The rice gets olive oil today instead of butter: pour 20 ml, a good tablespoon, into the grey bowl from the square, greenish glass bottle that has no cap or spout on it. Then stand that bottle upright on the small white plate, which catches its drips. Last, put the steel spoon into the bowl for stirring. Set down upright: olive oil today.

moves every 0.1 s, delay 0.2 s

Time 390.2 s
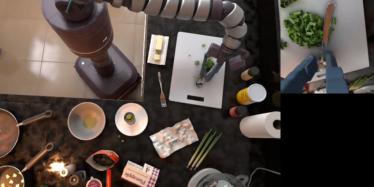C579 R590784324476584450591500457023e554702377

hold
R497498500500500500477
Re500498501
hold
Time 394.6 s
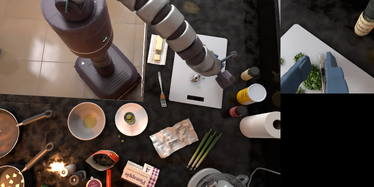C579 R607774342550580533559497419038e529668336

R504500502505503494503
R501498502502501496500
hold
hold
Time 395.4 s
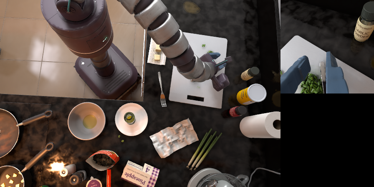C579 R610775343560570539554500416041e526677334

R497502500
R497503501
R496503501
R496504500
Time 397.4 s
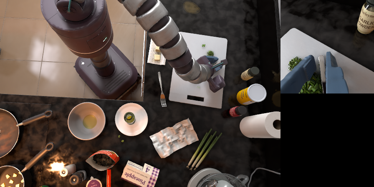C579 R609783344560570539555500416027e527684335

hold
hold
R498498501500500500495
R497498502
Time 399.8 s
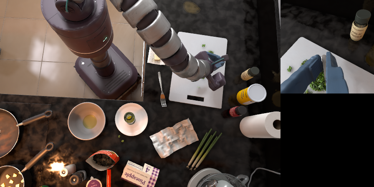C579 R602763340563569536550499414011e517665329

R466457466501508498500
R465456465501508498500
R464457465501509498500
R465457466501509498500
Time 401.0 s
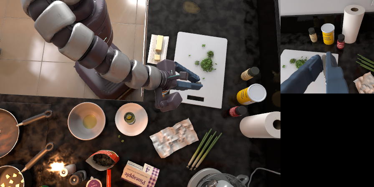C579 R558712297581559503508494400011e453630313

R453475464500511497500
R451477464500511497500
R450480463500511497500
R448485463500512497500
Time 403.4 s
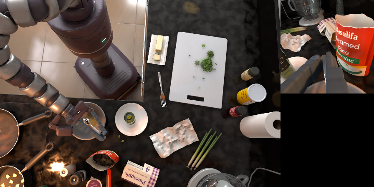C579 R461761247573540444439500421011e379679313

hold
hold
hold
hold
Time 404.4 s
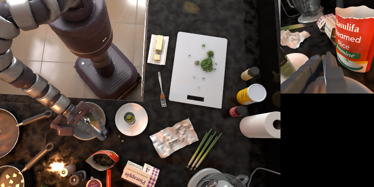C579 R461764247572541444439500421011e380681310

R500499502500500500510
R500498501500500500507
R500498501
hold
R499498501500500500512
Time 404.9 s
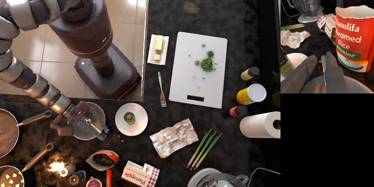C579 R461765247572541444439500421019e380681310

R498498499
R498494498500500500513
R499487499
R499478501500500500505
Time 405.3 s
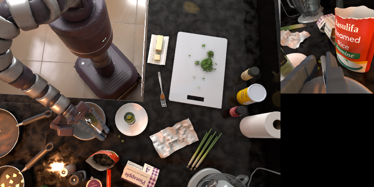C579 R461764247572541444439500421030e380681310

R500471501
R501463500500500500511
R504456500
R504456499499499499510
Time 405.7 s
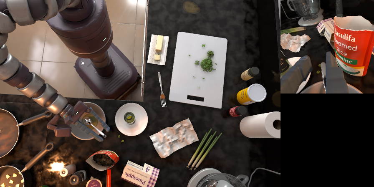C579 R460757246572541444439500421037e379674312

R503461498
R502470498500499499504
R502478500
R502487501
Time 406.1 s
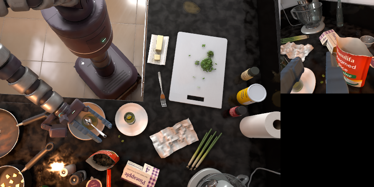C579 R462739245572541444439500421056e379660316

R501493501499500500500
Re502498498
hold
hold
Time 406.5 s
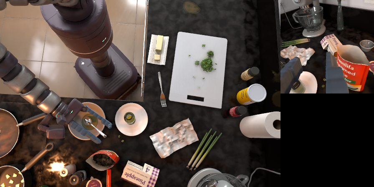C579 R462733244572541444439500421060e380655316

hold
hold
R500498502
hold
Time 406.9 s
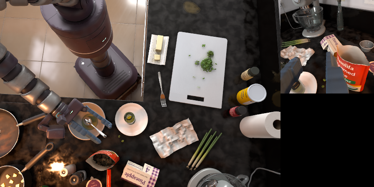C579 R462733244572541444439500421060e381654316

hold
hold
hold
hold
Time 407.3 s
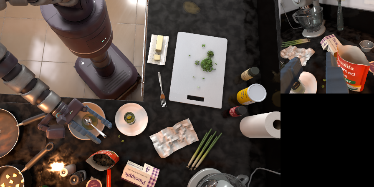C579 R462733244572541444439500421060e380654316

hold
hold
hold
hold
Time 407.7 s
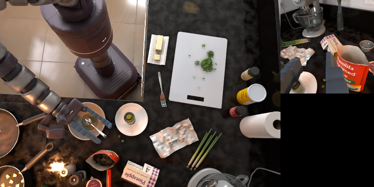C579 R462733244572541444439500421060e380654316

hold
hold
hold
hold
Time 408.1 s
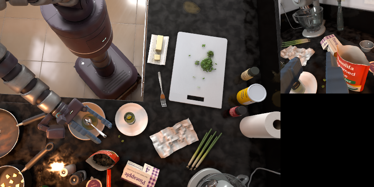C579 R462733244572541444439500421060e380654316

done
